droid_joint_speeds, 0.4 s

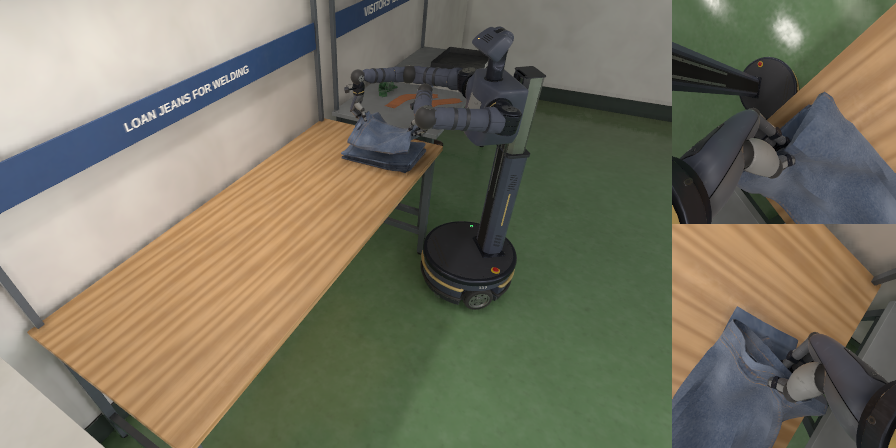R joints 82 45 -73 70 84 -100 66, 580 -301 183, -48 43 -76, 57 -51 -65, 5, tips 24 31 125, 21 54 127, 2 49 127, -13 48 121, -27 49 110. L joints 96 1 -92 109 -87 85 66, 369 -109 183, 48 -42 -77, 57 -52 64, 3, tips 15 -32 125, 22 -51 126, 1 -50 127, -13 -48 122, -28 -49 109. Torso joints 682. Base. Camera 874 1768 1184, -4 -77 -63, -99 9 -4

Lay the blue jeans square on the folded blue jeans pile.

[0.01, -0.08, -0.02, -0.23, -0.04, 0.03, -0.32, 1.00, 0.000, 0.000, 0.000, 0.000, 0.000, 0.000, 0.000, 0.000, 0.000, 0.000, 0.000, 0.000, 0.000, 0.000, 0.000, -0.01, -0.23, -0.02, -0.21, -0.03, -0.01, 0.18, 1.00, 0.000, 0.000, 0.000, 0.000, 0.000, 0.000, 0.000, 0.000, 0.000, 0.000, 0.000, 0.000, 0.000, 0.000, 0.000, 0.000, 0.000, 0.000, 0.000]
